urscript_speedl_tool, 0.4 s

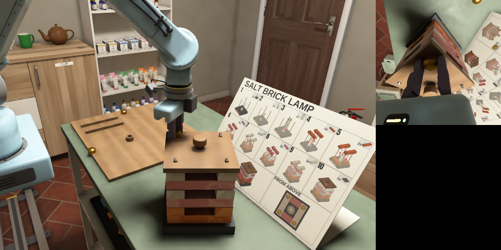R -18 339 633, 0 100 0, 46 0 89, 25. Base. Camera 544, 1 46 89, 100 -2 0

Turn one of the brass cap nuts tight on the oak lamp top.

speedl(in_tool([-0.008, -0.002, 0.001, -0.01, 0.00, 0.99]), a=5)
rq_move(255)
set_base([0.000, 0.000, 0.000])
